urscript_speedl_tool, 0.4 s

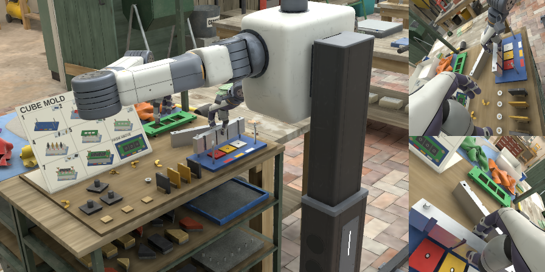R 22 766 1743, 0 100 2, -71 -2 71, 17, tips 15 30 124, 23 62 125, 8 62 125, -10 43 56, -22 42 51. L -155 598 1499, -1 100 0, -27 0 -96, 61, tips 15 -9 125, 24 -85 126, 6 -84 126, -10 -40 66, -22 -39 60. Base. Camera 861, -2 41 91, 100 4 0

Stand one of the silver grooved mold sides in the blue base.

speedl(in_tool([0.001, -0.001, 0.025, 0.00, 0.00, 0.00]), a=5) # right
rq_move(249) # right
set_thumb([0.000, 0.000, 0.000]) # right
set_index([0.000, 0.000, 0.000]) # right
set_middle([0.000, 0.000, 0.000]) # right
set_ring([0.000, 0.000, 0.000]) # right
set_little([0.000, 0.000, 0.000]) # right
speedl(in_tool([0.000, 0.000, 0.000, 0.00, 0.00, 0.00]), a=5) # left
rq_move(94) # left
set_thumb([0.000, 0.000, 0.000]) # left
set_index([0.000, 0.000, 0.000]) # left
set_middle([0.000, 0.000, 0.000]) # left
set_ring([0.000, 0.000, 0.000]) # left
set_little([0.000, 0.000, 0.000]) # left
set_base([0.000, 0.000, 0.000])
